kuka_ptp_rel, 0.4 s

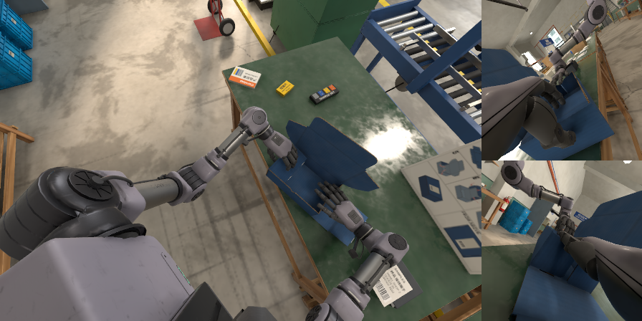R joints 23 8 66 79 -87 -86, 510 -110 833, 2 57 -82, 15 81 57, 30, tips 59 102 75, 30 141 100, 5 153 102, -20 145 97, -44 119 89. L joints 18 6 90 66 -93 -71, 498 122 892, 5 -39 -92, -11 91 -39, 54, tips 15 -13 124, 24 -81 125, 5 -83 125, -14 -81 121, -35 -81 110. Torso joints 509. Base. Camera 198 41 1597, 25 27 -93, 73 -68 0

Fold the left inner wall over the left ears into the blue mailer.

R: PTP_REL {A1 0.05, A2 -0.13, A3 -0.11, A4 -0.07, A5 0.06, A6 -0.06}
R: GRIP(30.7)
R: SET_thumb({thumb_x -1.5, thumb_y 0.7, thumb_z -0.6})
R: SET_little({little_x 0.4, little_y 0.5, little_z -0.8})
L: PTP_REL {A1 4.68, A2 -5.04, A3 -7.14, A4 -15.48, A5 -7.45, A6 0.60}
L: GRIP(36.8)
L: SET_thumb({thumb_x -0.1, thumb_y -5.0, thumb_z -0.4})
L: SET_index({index_x -0.5, index_y 5.8, index_z -0.2})
L: SET_middle({middle_x 0.0, middle_y 6.4, middle_z -0.4})
L: SET_ring({ring_x 0.5, ring_y 5.2, ring_z 0.0})
L: SET_little({little_x 1.1, little_y 5.4, little_z 0.0})
